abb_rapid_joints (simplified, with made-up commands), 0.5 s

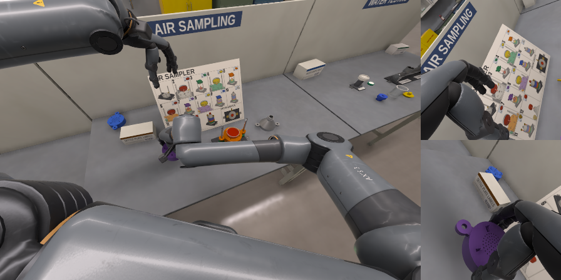R joints 66 18 -80 113 37 -67 53, 380 220 116, 0 0 -100, 51 86 1, 78, tips 16 -2 124, 28 93 125, 6 93 125, -13 41 58. L joints 103 106 -84 138 88 -62 48, 500 238 354, 1 0 -100, -98 17 -1, 70, tips 16 -3 124, 27 -90 125, 6 -90 125, -13 -40 67. Torso joints 727. Base. Camera 122 15 592, 57 12 -81, 20 -98 0
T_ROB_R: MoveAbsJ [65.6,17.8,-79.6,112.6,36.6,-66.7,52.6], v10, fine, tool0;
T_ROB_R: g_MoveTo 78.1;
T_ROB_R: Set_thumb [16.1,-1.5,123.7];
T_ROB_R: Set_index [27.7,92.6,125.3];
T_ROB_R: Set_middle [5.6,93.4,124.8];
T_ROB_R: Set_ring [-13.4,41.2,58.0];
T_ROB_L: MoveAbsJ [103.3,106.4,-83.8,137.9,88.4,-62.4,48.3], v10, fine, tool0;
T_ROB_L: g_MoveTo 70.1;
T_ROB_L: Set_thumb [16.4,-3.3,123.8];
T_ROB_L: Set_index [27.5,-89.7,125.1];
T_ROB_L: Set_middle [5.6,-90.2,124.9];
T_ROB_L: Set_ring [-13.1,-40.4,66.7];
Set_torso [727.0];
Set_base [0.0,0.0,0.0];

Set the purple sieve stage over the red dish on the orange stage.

T_ROB_R: MoveAbsJ [68.5,30.7,-66.7,122.8,47.8,-75.3,52.2], v300, fine, tool0;
T_ROB_R: g_MoveTo 63.5;
T_ROB_R: Set_thumb [17.0,18.1,124.7];
T_ROB_R: Set_index [26.8,82.6,125.9];
T_ROB_R: Set_middle [5.6,81.2,124.5];
T_ROB_R: Set_ring [-13.4,42.1,56.3];
T_ROB_L: MoveAbsJ [103.4,106.4,-83.7,137.9,88.5,-62.6,48.3], v10, fine, tool0;
T_ROB_L: g_MoveTo 70.2;
T_ROB_L: Set_thumb [16.4,-3.4,123.9];
T_ROB_L: Set_index [27.6,-89.8,125.1];
T_ROB_L: Set_middle [5.6,-90.4,124.9];
T_ROB_L: Set_ring [-13.3,-40.4,66.8];
Set_base [-0.2,0.0,0.0];
